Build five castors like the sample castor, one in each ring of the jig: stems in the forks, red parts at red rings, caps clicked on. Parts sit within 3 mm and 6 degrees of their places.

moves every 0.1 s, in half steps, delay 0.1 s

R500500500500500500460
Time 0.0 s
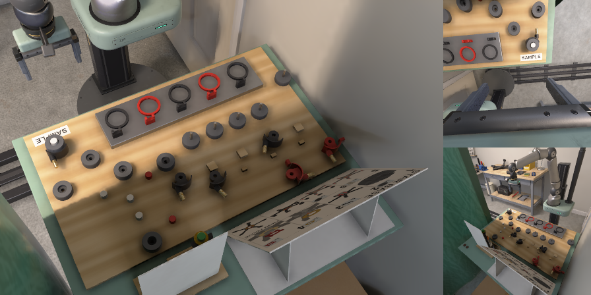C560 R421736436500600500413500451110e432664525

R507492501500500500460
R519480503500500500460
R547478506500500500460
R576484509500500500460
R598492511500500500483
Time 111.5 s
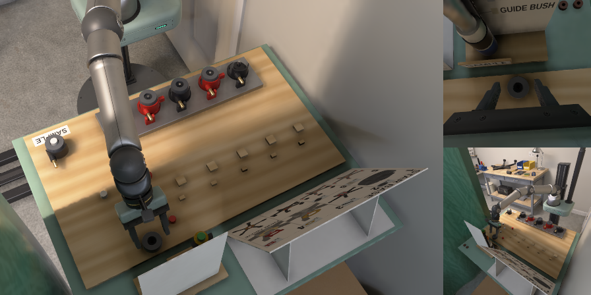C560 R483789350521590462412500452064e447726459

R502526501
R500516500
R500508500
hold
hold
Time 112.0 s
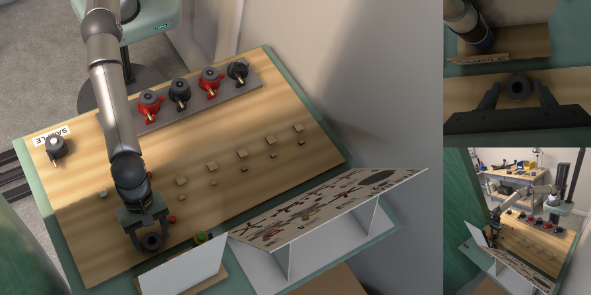C560 R482794350521590462412500452064e447727459

R500500500500500500472
hold
hold
hold
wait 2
R502476501
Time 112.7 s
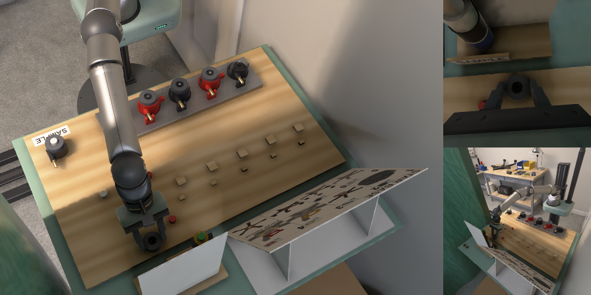C560 R482794350521590462412500452047e447727459

R503450505
R509428523
R518424544
R527434567
R536456585
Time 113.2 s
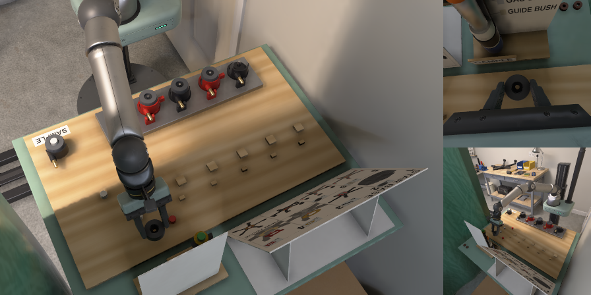C560 R485781355521590461412500452047e447715464

R538474595e494406560
R540484596
R541494597
R541500600
R540502599
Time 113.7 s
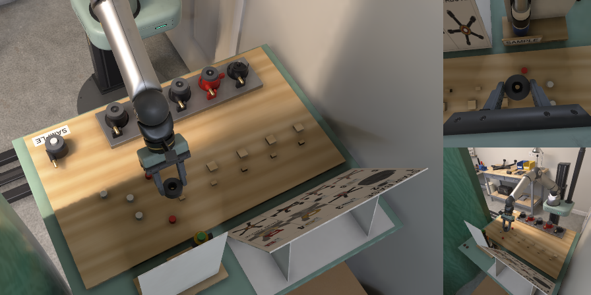C560 R495774380521590461412500452047e447690480

R541500597
R541500597
R541500597
R541500597
R540500599
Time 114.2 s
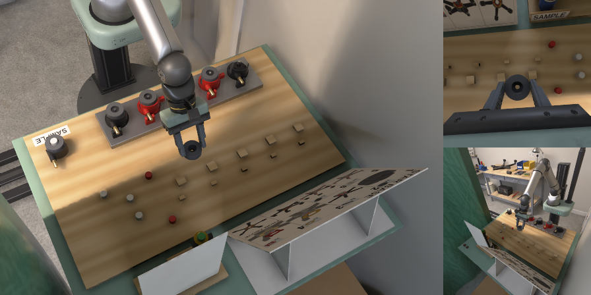C560 R506774408521590461412500452047e452677497

R541500597
R541500597
R541500597
R540500599
R541500597
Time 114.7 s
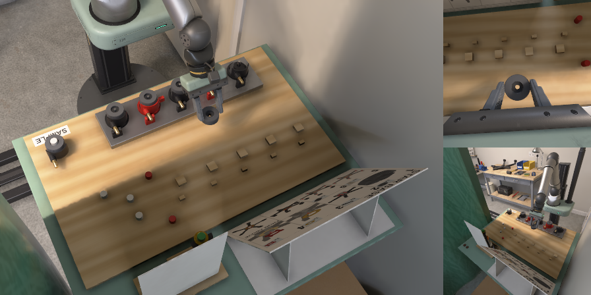C560 R517774435521590462412500452047e457669514

R541500597
R541500597
R541500597
R540502596
R540504596
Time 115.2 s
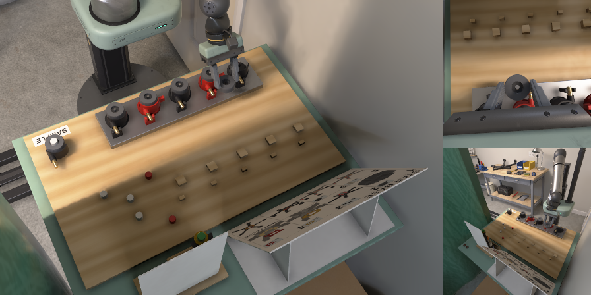C560 R529774465521590462412500452047e460665530

R536504588
R531508575
R523510553
R514512533
R507508516
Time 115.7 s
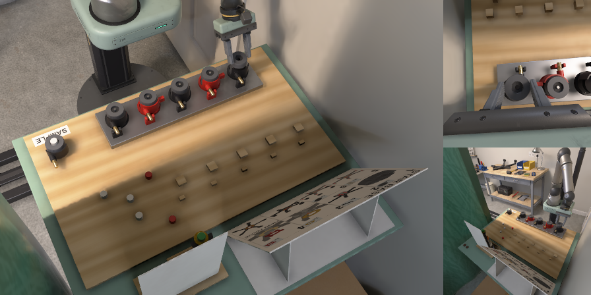C560 R537776485521590462412500452047e462665536

hold
hold
hold
R500502500
R500506500
R499508502
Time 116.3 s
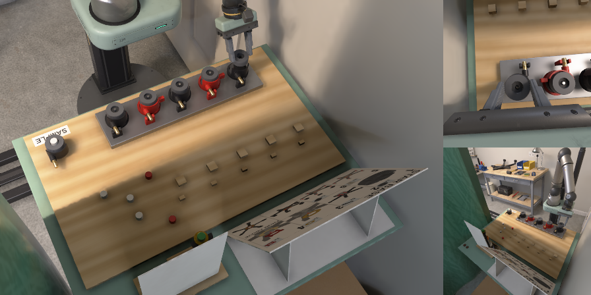C560 R538776486521590462412500452047e462665536

R499510502
R500508500
R498508499
R500510500
R500510500
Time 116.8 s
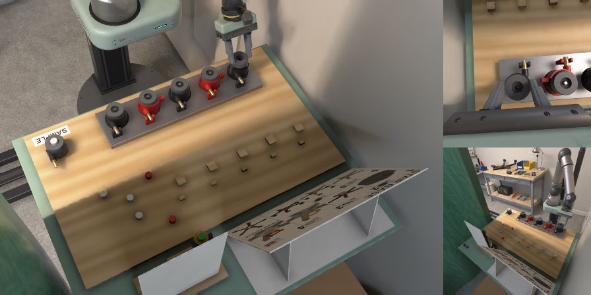C560 R538779486521590462412500452047e464665535

R500508500
R500508500
R500510500
R500510500
R500508500
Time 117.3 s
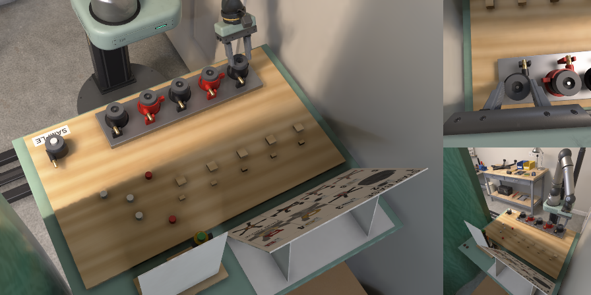C560 R538781486521590462412500452047e466666534

hold
R500502500500500500517
hold
hold
hold
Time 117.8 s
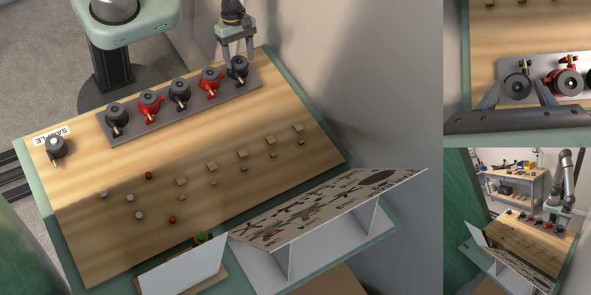C560 R538783486521590462412500452064e467666534

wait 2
R495484496
R489470488
R470474464503500503500
R450488442505500504500
R437494426506500502500
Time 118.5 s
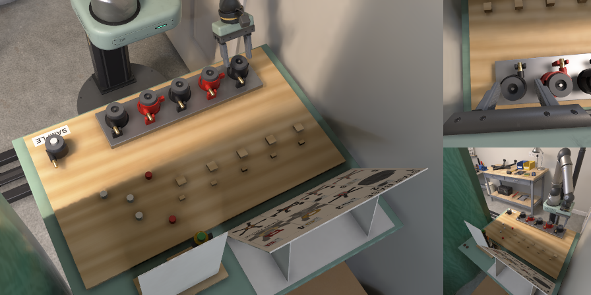C560 R535778482520591463412500452064e462665534

R432498422507500504469
R430500418509500505500
R429500420509500505500
R428500418509500505500
R430500418509498505500e476510454
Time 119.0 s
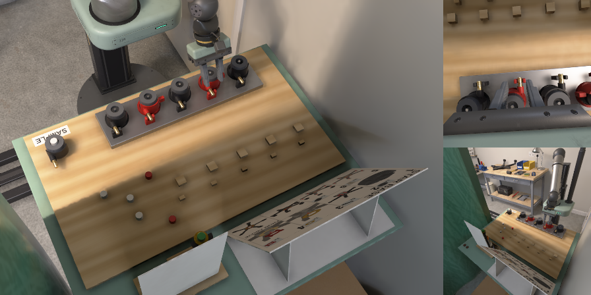C560 R514778459517594470412500452033e455665524

R430500418509500505500e476512451
R429500420509500505500
R429500420509500508500
R428500418509500508500
R430500418509500505500
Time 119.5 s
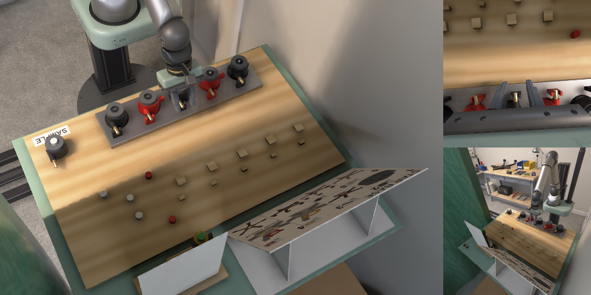C560 R495777436511597479412500452033e449670510

R429500420509500505500
R429502420510500506500
R430502418510500506500
R430500418509500505500
R429500420508500506500
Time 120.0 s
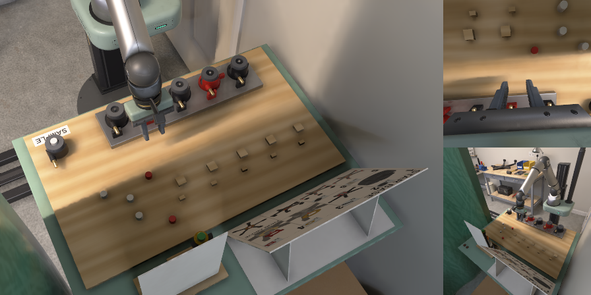C560 R477778415507599488413500451033e445677497

R428500418508502506500
R430502418507500504500
R430506418507500504500
R432514422506500505500
R446534437505500504500
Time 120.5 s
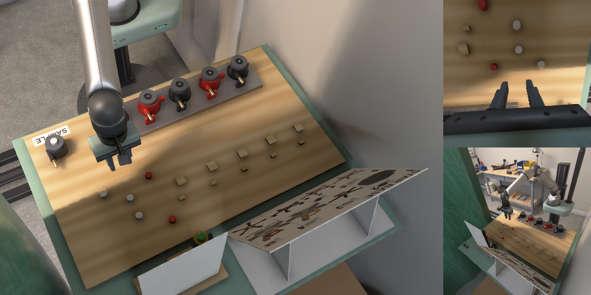C560 R456778390502600497412500452033e439695476

R462548455503500503500
R479548475503500503500
R491536489
R500518497
R500506500
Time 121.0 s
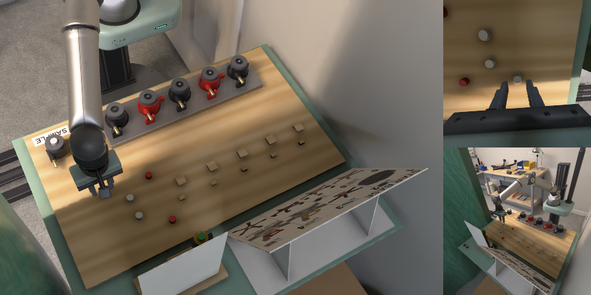C560 R449789382500600500413500452033e438706468

hold
hold
R499514502
R499528502
R499530502
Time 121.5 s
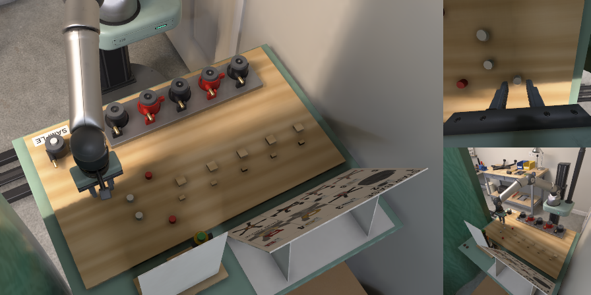C560 R449790382500600500413500452033e438706468

R500522500
R500514500
hold
hold
R500500500500500500474
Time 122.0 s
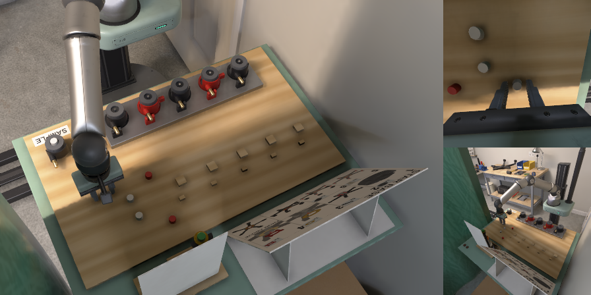C560 R449796382500600500412500452033e438708467

hold
hold
hold
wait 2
R500478500
R502456504
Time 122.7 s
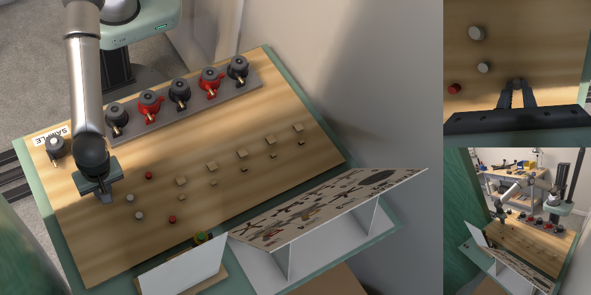C560 R449796382500600500412500452017e438707468

R502436520
R502428538
R503434562
R506450580e489420566
R505468593
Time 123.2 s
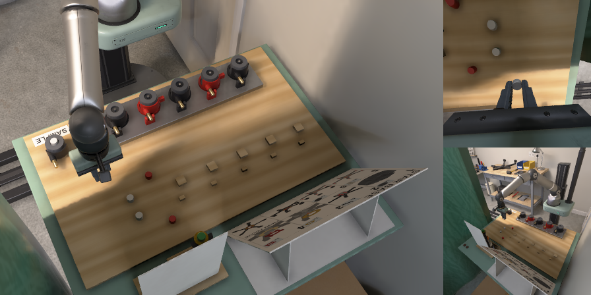C560 R449779393500600499413500452017e437690480

R504482598
R506494599
R506498596
R506500596
R506502596
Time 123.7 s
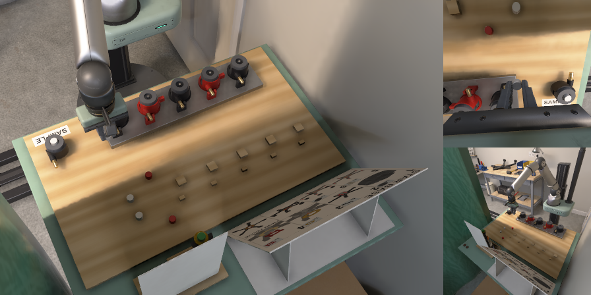C560 R450775419500600499412500452017e437673501

R503506586
R502506572
R502508551
R503510531
R501508514
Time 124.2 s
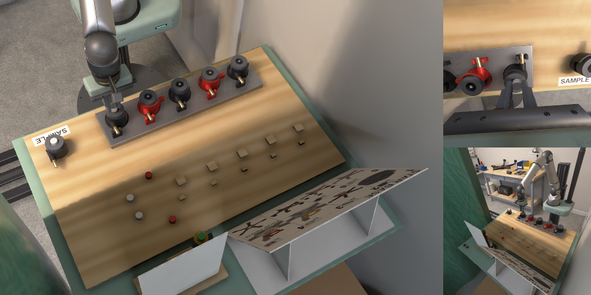C560 R451777439500600500412500452017e437667513

hold
hold
hold
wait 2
R501500496
R502500494
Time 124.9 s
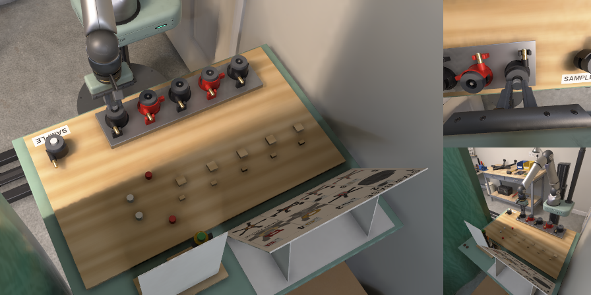C560 R451778440500600500412500452017e437667513

R501504496
R501508498
R500508500
R500508500
R500508500
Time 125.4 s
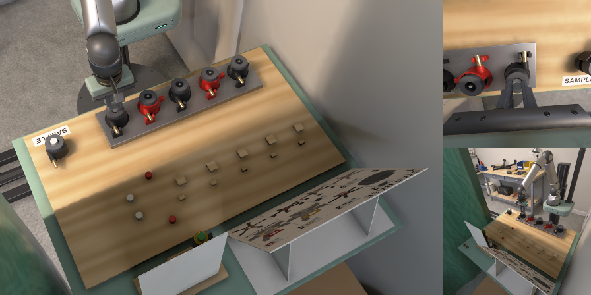C560 R451779439500600500412500452017e437668511

R500508500
R502510501
R500510500
R500510500
R500514500
R500518500
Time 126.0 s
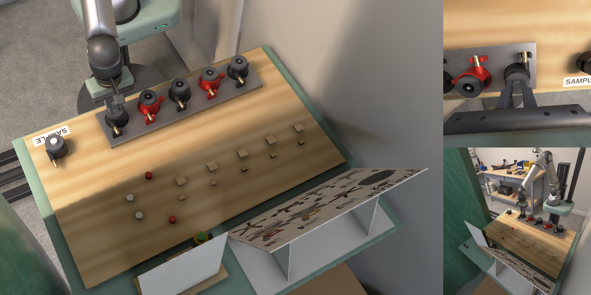C560 R451781439500600500412500452017e437668511

R500522500
hold
hold
R503516500
R502510501
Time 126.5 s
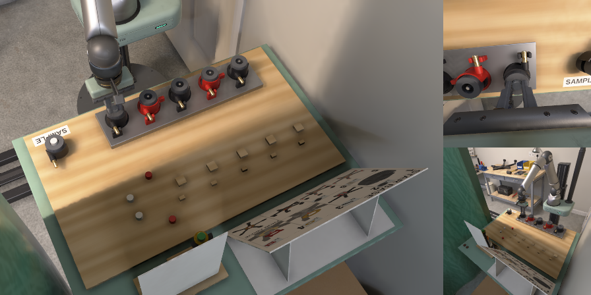C560 R451781439500600500412500452017e437668510

R502506501
R502500501
hold
R500500500
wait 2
R501500498500500500516
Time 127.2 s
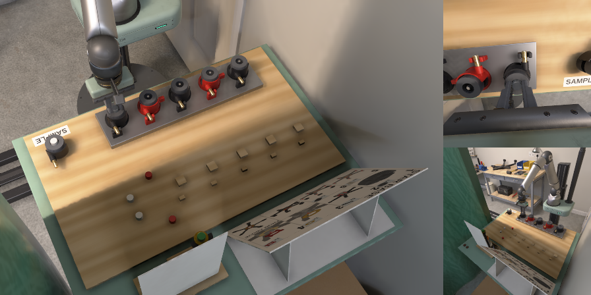C560 R451781439500600500412500452017e437668511

R501498498
R504486495
R509474486
R521476463
R536486439
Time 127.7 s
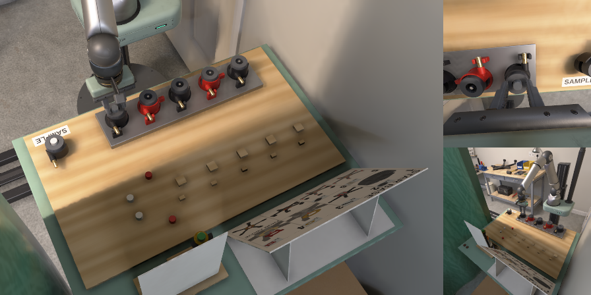C560 R453777437500600500412500452033e438669510

R544496422
R549498416
R549504413
R549510413
R551518415
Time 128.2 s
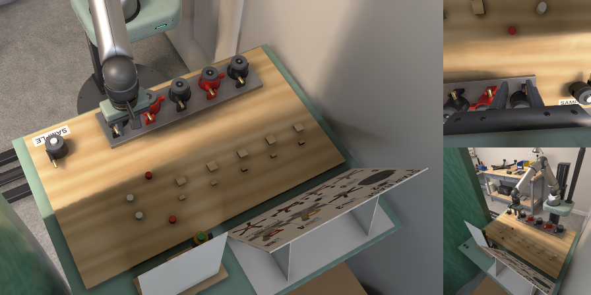C560 R466776415500600500412500452033e444680491

R548528421
R538542436
R526548454
R513542475
R506532490
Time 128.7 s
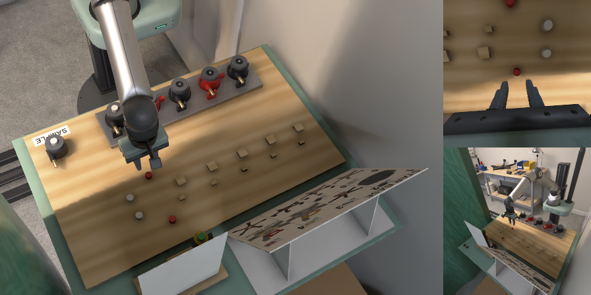C560 R476786397500600500413500452033e450695477

R501516498
R500506500
hold
hold
R499514502
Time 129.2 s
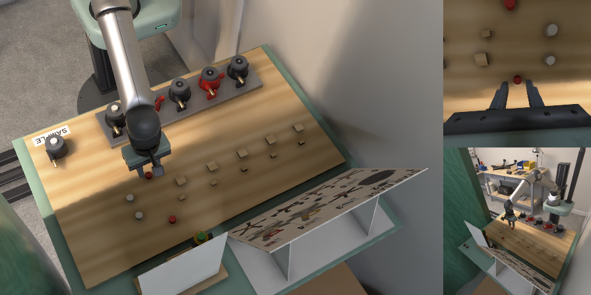C560 R477789397500600500412500452033e450696476

R497528503
R497530503
R499524502
R500514500
R500506500
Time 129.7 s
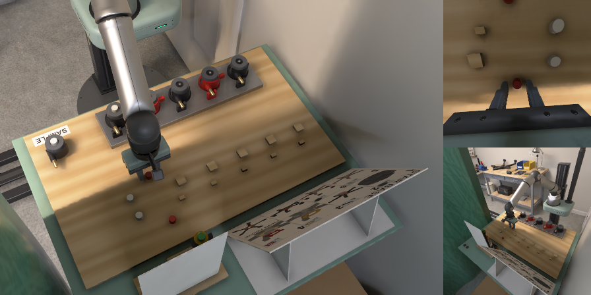C560 R476796397500600500412500452033e450698475

hold
R500500500500500500474
hold
hold
hold
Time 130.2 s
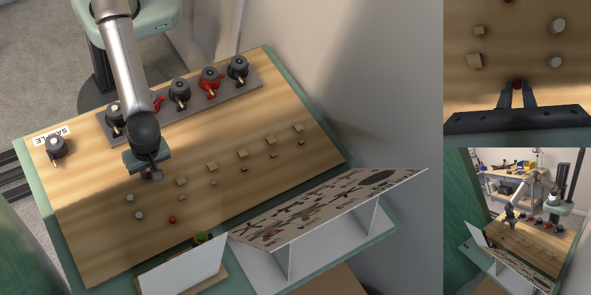C560 R476796397500600500412500452017e450698475

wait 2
R500476500e492492506
R500450506e489478517
R498428524
R499422548
R495434574
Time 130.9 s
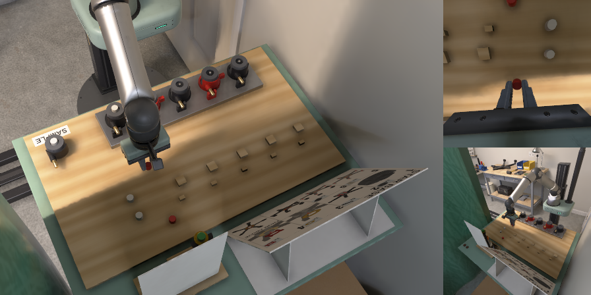C560 R476782403500600500412500452017e448689482

R495454593
R493474604
R494488607
R494498607
R495502605
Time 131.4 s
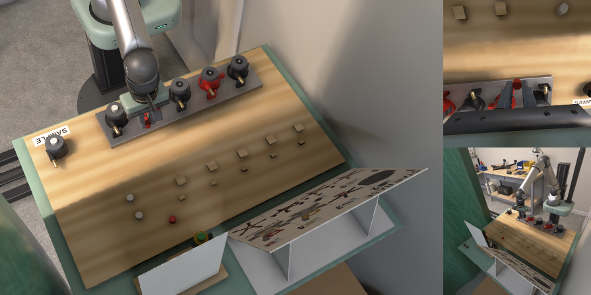C560 R474775431500600499412500452017e445672504

R496504598
R495506584
R497510560
R498512537
R500508516
